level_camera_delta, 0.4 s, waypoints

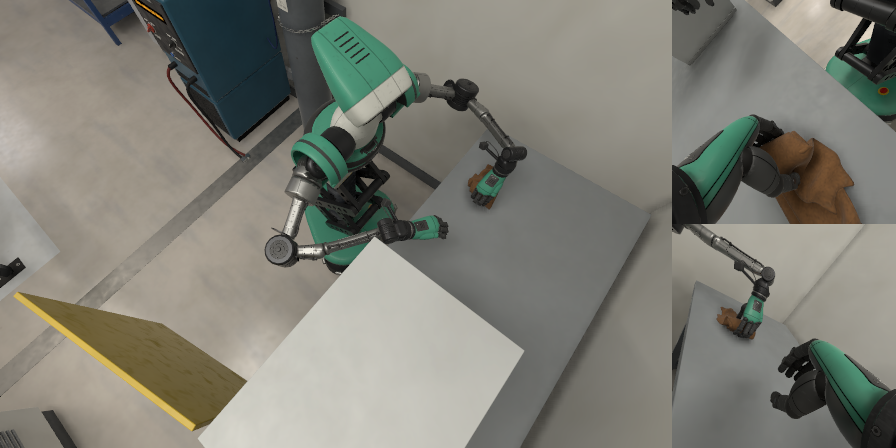R 279 1048 431, 41 91 10, 88 -42 21, 31, tips 15 24 124, 21 70 125, 4 70 125, -13 70 122, -28 72 109. L 523 1169 646, 20 96 21, 65 -29 70, 51, tips 16 -16 125, 21 -81 126, 4 -83 125, -13 -87 122, -28 -90 109. Base. Camera 1993, -5 91 40, 100 5 0

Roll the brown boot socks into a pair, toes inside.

R500500500t500500500i500500500m500500500r500500500l500500500 L500500500500500500518t500510499i501492499m500496500r500499500l500500500 B500500500
